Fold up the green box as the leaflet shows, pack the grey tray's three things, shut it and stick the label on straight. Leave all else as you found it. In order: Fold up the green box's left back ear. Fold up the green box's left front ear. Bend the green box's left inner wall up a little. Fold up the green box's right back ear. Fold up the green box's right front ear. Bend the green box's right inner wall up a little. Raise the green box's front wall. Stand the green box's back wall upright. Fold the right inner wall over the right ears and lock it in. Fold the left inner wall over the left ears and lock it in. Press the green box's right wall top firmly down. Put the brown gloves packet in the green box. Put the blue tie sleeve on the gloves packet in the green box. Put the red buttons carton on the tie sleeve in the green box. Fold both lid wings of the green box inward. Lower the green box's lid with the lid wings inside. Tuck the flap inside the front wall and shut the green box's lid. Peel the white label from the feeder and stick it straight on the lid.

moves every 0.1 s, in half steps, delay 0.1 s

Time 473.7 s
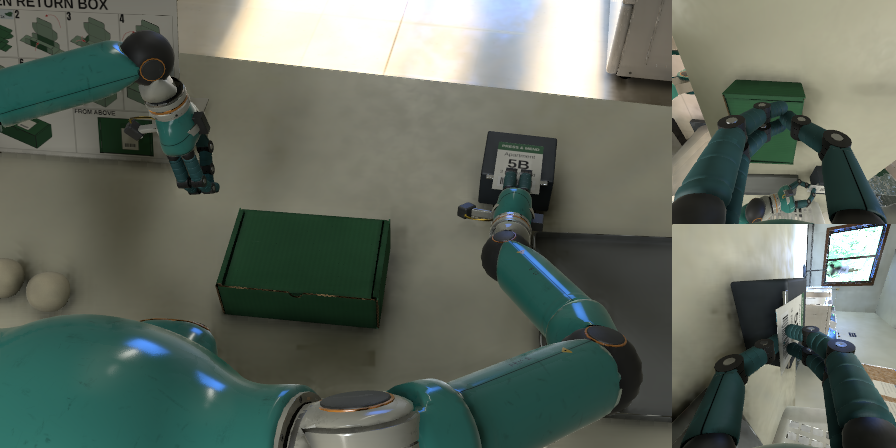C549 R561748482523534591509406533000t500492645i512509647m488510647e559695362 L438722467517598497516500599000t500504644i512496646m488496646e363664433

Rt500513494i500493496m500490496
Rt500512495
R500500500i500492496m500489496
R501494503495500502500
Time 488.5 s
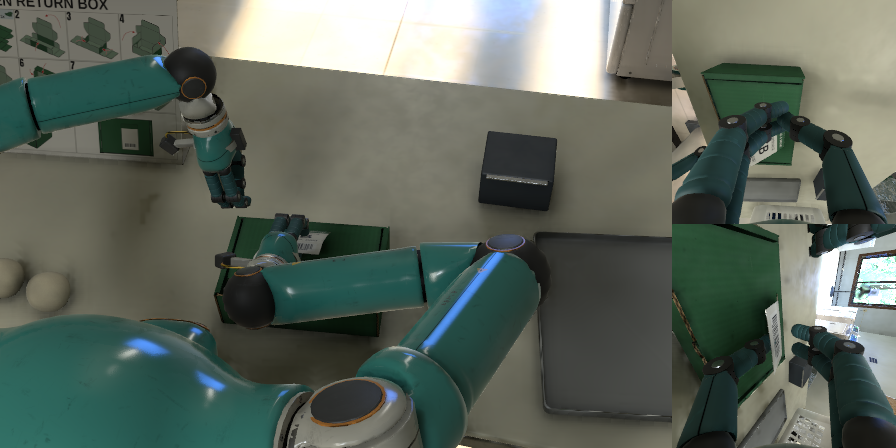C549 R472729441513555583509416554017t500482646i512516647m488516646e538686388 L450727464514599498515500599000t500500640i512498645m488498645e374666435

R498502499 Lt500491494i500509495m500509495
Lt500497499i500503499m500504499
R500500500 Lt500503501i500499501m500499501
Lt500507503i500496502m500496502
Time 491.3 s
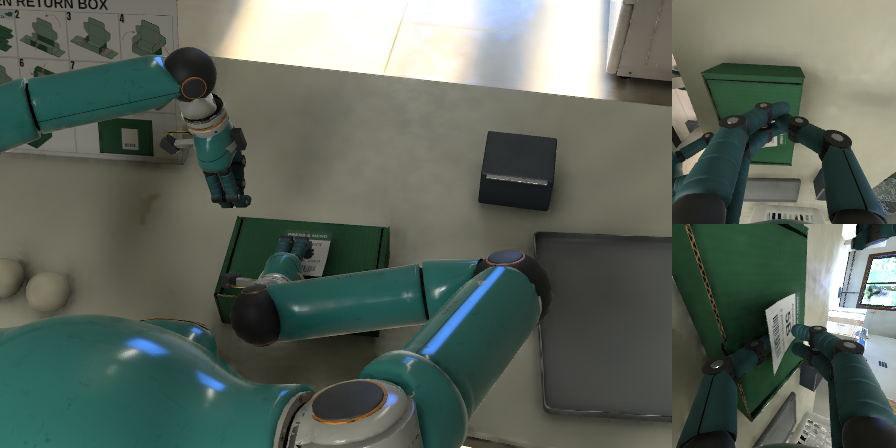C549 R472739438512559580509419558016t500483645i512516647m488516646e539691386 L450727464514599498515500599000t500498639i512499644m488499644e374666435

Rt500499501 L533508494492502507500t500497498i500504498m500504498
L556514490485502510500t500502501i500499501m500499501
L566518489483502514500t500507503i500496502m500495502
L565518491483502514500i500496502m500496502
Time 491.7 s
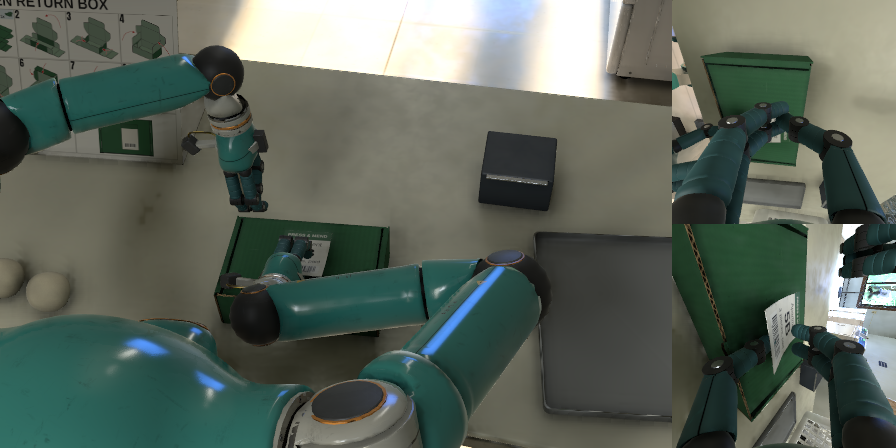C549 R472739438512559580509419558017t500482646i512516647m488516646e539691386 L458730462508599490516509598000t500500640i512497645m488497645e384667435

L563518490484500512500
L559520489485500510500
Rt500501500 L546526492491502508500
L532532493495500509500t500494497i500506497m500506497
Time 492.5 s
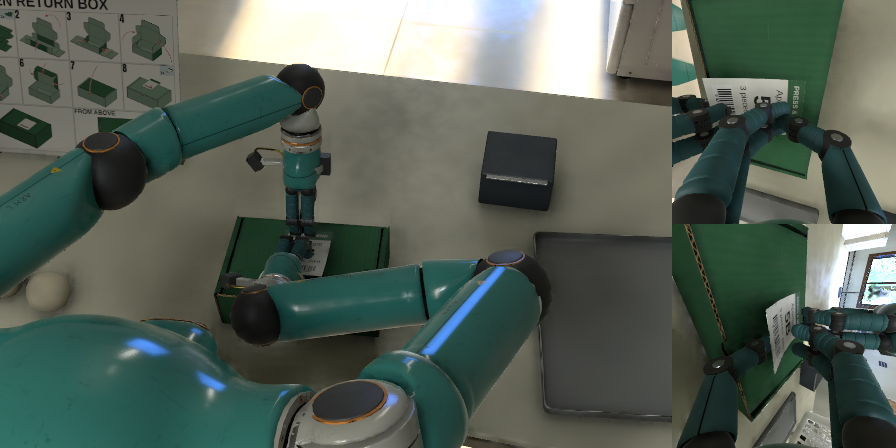C549 R472739438512559580509419558016t500483646i512516647m488516646e539691386 L475741458496597476515525596000t500498639i512499644m488499644e421673424

Rt500500499 L502518501t500496498i500505498m500505498
L500514500t500502500i500500501m500501500
L500508500t500507503i500496502m500496502
L500508500
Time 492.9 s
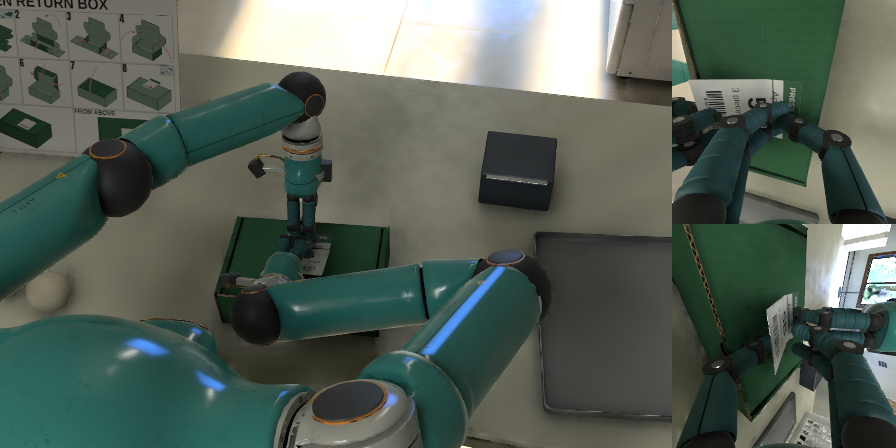C549 R472739439512559580509419558017t500482645i512516647m488516646e539691386 L475744458496597476515524596000t500500640i512497645m488498645e423675422

Li500496502
Lt500504502
hold
hold
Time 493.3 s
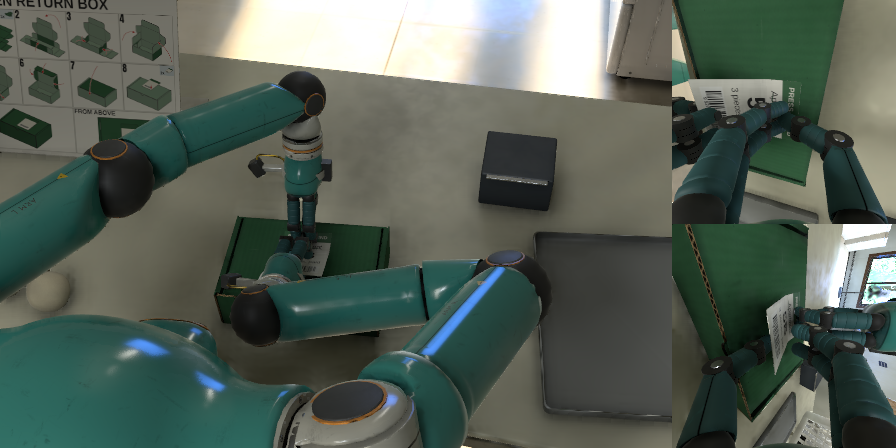C549 R472739438512559580509419558017t500482645i512516647m488516646e539691386 L475744459496597476515524596000t500502641i512497645m488497645e424675422

Lt500504502m500496502
Rt500500501
Lt500505502i500496502
hold
hold
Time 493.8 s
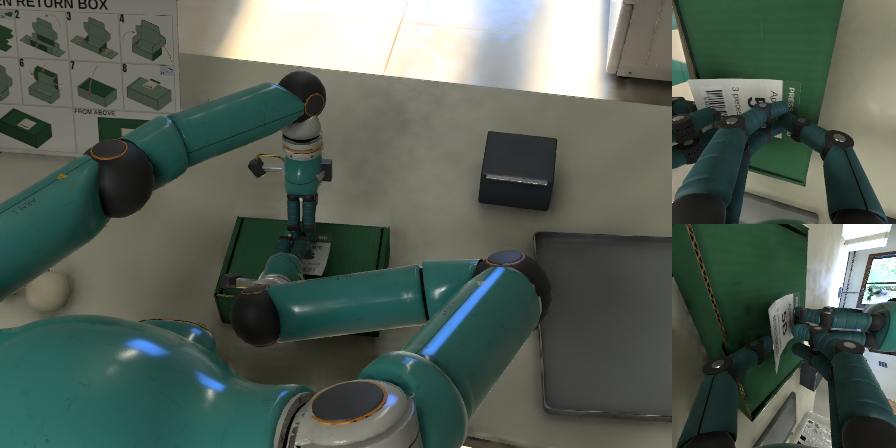C549 R472739438512559580509419558017t500482646i512516647m488516646e539691386 L475744459496597476515524596000t500502641i512497645m488497645e424675422

hold
L498492499
L496476500i500495502m500495502
L483466502505500496500t500510502i500491502m500491502e438480536
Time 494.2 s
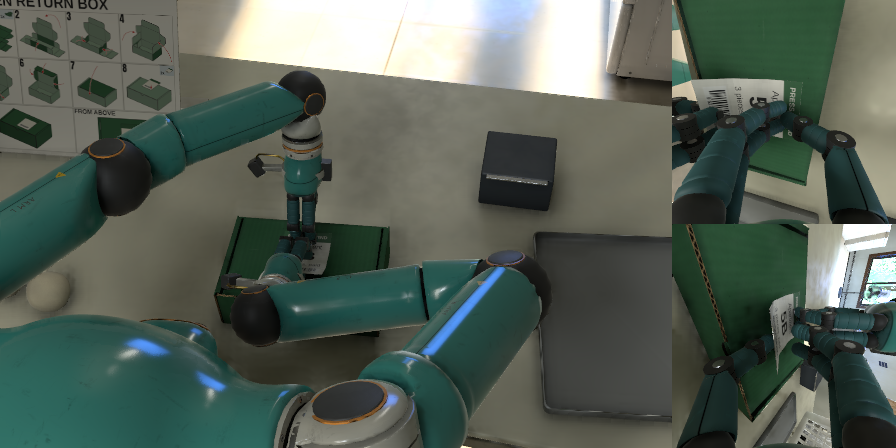C549 R472739438512559580509419558017t500482646i512516647m488516646e539691386 L475743458496597476515524596000t500505642i512494647m488494647e423675423

L467472502508500493500t500520502i500481501m500481501e407480547
Rt500500499 L443482503509498492500t500526501i500476500m500475500
L434488504511498488500t500521501i500480499
L428486505515498486500i500488499
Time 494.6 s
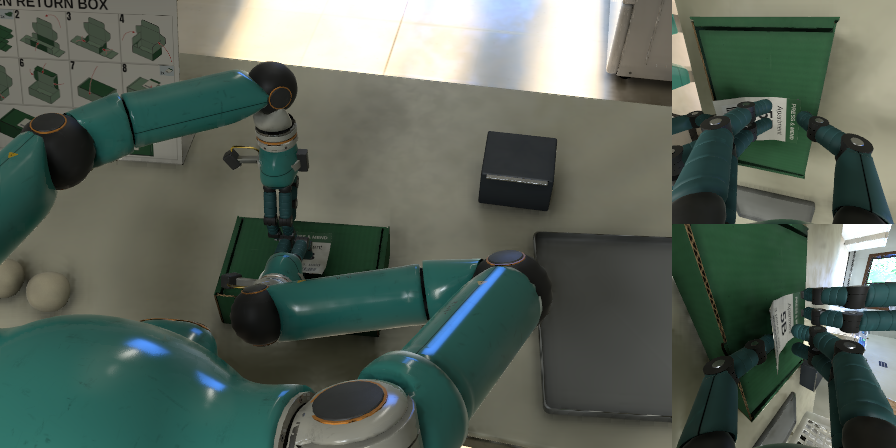C549 R472739438512559580509419558016t500482646i512516647m488516646e539691386 L466737459501599483515517597035t500527644i512475648m488475648e404671431

L425486503515500486500t500504500i500495499
L423488502514500487500t500501501i500499500m500499500
Rt500496500i500504500m500504500 L427488503513500489500t500499501
R499500502497500501500t500489500i500509500m500510500 L455492502508500493500i500501500e437488494
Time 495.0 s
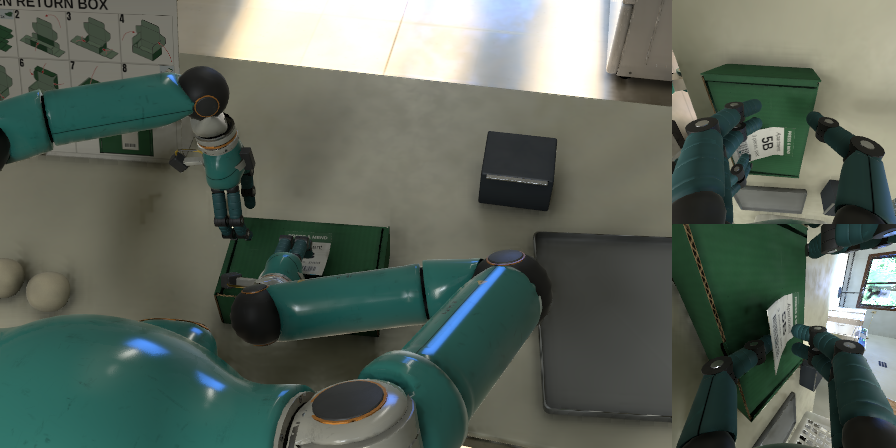C549 R472739438512559580509419558017t500482645i512516647m488516646e539691386 L450734460512599495515503599050t500534645i512468647m488467647e377670435

R500496504493500501500t500488500m500509500 L486498501t500499500m500501499
R502496505493500501500t500490500
R503498504492500502500t500494500i500503500 Lt500499500m500501499
R502496505492500502500
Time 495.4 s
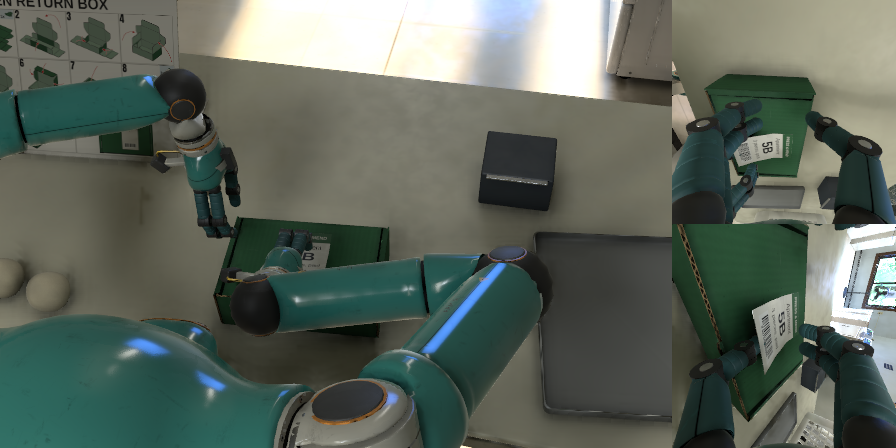C549 R472738439512562577509422562037t500470645i512525647m488525646e539690386 L446734461514599498516500599047t500533645i512468647m488468647e369668434

R501494507493500501500t500494500i500506500m500506500
R501496507491500500500t500490500i500509500m500509500
R502496505490500501500
R502498505487500502500
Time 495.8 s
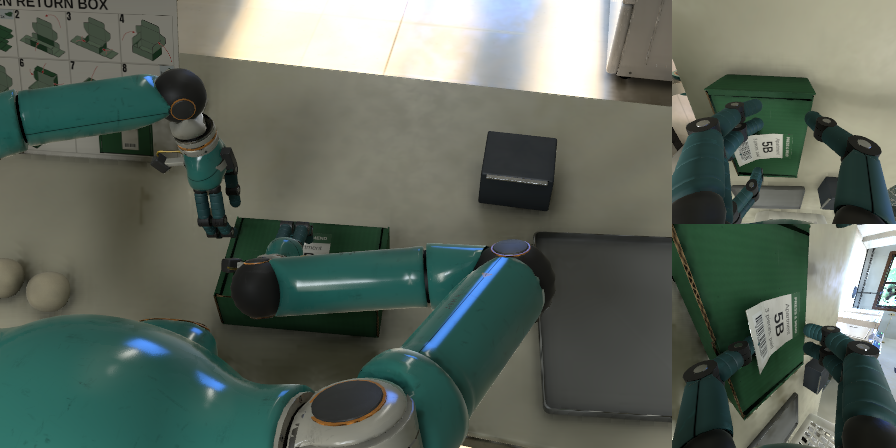C549 R472737441511567573510426567051t500463645i512531647m488531647e539687387 L446734461513599498516500599047t500532645i512468647m488469646e369668434

R501498507487500502500
R501498510487500502500
R502498508487500502500t500501500
R502498508487500502500t500503500
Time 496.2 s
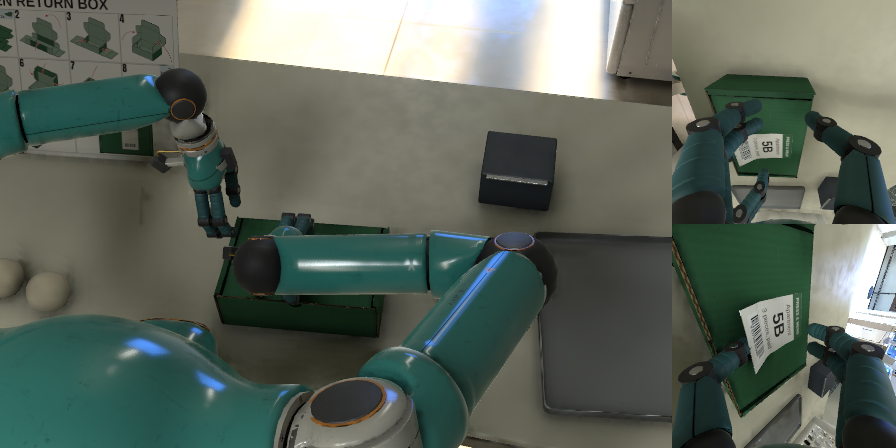C549 R472737442510574566511433573058t500459645i512534647m488534646e540685387 L446734461513599498516500599047t500532645i512468647m488469646e369668434

R501498507487500502500t500504500
Rt500504500
Rt500504500
R501500498
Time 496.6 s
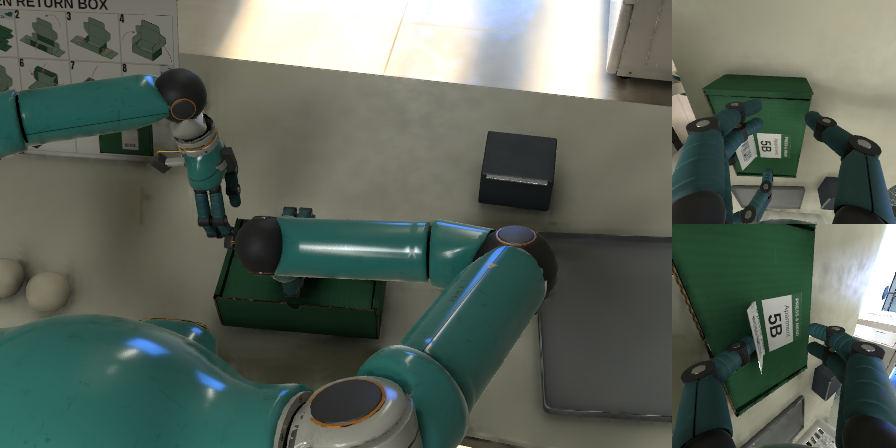C549 R473737443509579561512438578055t500462645i512534647m488534646e540683388 L446734461513599498516500599047t500532645i512468647m488469646e369668434

Rt500503500
hold
hold
R501502503495500502500e500490504
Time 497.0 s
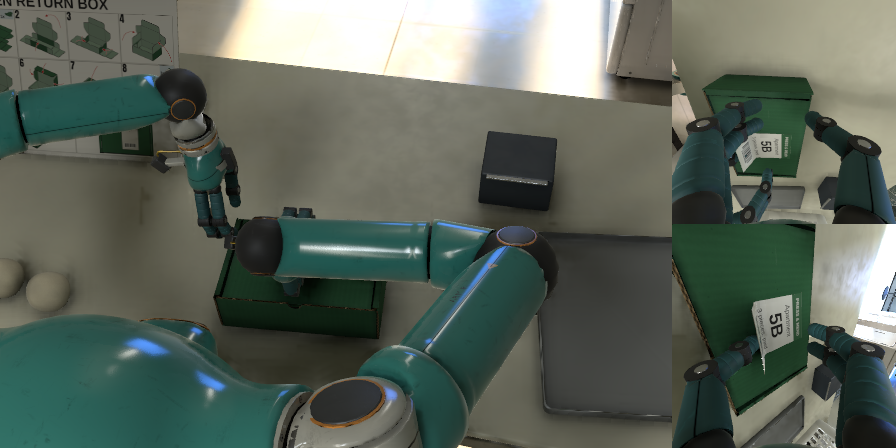C549 R473737443509579561512438578052t500465645i512534647m488534646e540683388 L446734461513599498516500599047t500532645i512468647m488469646e369668434

R500504504490500501500
R500506504488500500500
R500506504487500502500
R502506505489500503500t500499500
